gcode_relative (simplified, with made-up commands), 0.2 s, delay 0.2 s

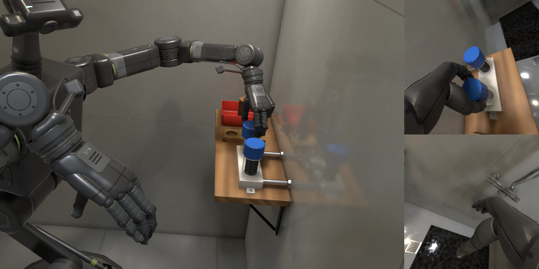R 400 -340 276, 0 0 -100, 100 0 0, 96, tips 15 -12 123, 21 106 124, 4 106 125, -13 107 122, -28 104 102. L 586 277 123, 0 0 -100, -51 86 0, 56, tips 23 -11 125, 21 -82 126, 4 -80 126, -10 -43 55, -22 -42 51. Base. Camera 593 -729 688, -14 85 -52, 98 19 6

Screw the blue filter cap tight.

T1 G91 G1 X0.3 Y0.0 Z-0.2
T2 G91 G1 X-7.3 Y-1.3 Z27.2 A0.0 B0.1 C1.7 S91.0
T2 M100 (thumb) -3.0 9.6 -0.4
T2 M100 (index) 1.1 -9.5 -0.4
T2 M100 (middle) 0.6 -11.8 -0.5
T2 M100 (ring) 0.1 0.5 4.6
T2 M100 (little) 0.4 1.0 3.4
